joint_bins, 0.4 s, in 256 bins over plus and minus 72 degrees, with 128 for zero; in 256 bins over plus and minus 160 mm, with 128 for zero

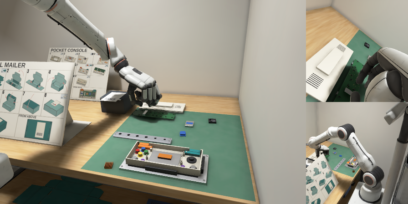R joints 19 42 86 146 -61 -57, 654 -343 842, 0 -3 -100, -6 -100 3, 9, tips 24 45 155, 25 89 157, 9 62 105, -14 57 94, -30 55 84. Torso joints 495. Base. Camera -175 -573 1199, 91 21 -36, 21 -98 -4

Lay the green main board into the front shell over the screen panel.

128 130 125 131 125 129 17 128 128 128 128 128 128 128 128 128 128 128 128 128 128 128 128 128 128 128
